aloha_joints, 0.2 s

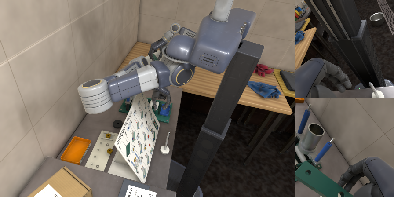R joints 89 58 -84 103 82 -71 -37, 422 -310 1079, 0 1 -100, 71 71 0, 25, tips 15 24 124, 24 64 126, 7 64 125, -10 43 56, -22 42 51. L joints 54 79 -110 132 106 -73 -63, 150 128 1095, -12 14 -98, 76 65 0, 25, tips 15 -27 124, 24 -66 125, 7 -66 126, -10 -40 66, -21 -39 59. Torso joints 756. Base. Camera -123 825 1744, 34 -69 -63, -85 -52 10
[0.947, 1.387, -1.921, 2.299, 1.858, -1.272, -1.107, 0.26, 0.015, -0.027, 0.124, 0.024, -0.066, 0.125, 0.007, -0.066, 0.126, -0.010, -0.040, 0.066, -0.021, -0.039, 0.059, 1.552, 1.015, -1.472, 1.793, 1.425, -1.245, -0.649, 0.26, 0.015, 0.024, 0.124, 0.024, 0.064, 0.126, 0.007, 0.064, 0.125, -0.010, 0.043, 0.056, -0.022, 0.042, 0.051, 0.756, 0.000, 0.000, 0.000]

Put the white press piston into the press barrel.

[0.847, 1.325, -2.038, 2.306, 1.737, -1.253, -1.132, 0.25, 0.015, -0.027, 0.125, 0.024, -0.067, 0.125, 0.007, -0.067, 0.126, -0.010, -0.040, 0.066, -0.021, -0.039, 0.059, 1.552, 1.016, -1.471, 1.794, 1.426, -1.246, -0.649, 0.11, 0.017, 0.042, 0.119, 0.023, 0.056, 0.123, 0.006, 0.054, 0.121, -0.010, 0.043, 0.056, -0.022, 0.042, 0.050, 0.756, 0.000, 0.000, 0.000]
